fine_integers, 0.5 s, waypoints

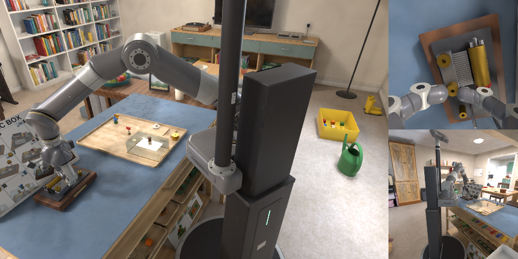R 338 600 874, 0 0 -100, 94 33 -1, 12, tips 0 -20 158, 30 114 165, 0 16 159, -30 114 166. Base. Camera -539 561 1566, 72 -45 -54, -53 -85 0
33800,60040,87409,-18117,-25632,67,1198,0,-1959,15769,3034,11424,16471,0,1570,15918,-3034,11420,16556,0,0,0

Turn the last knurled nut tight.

33799,60061,87324,-19352,-24806,84,1832,0,-2267,15767,3034,11324,16571,0,1902,15938,-3034,11406,16567,3,4,-3
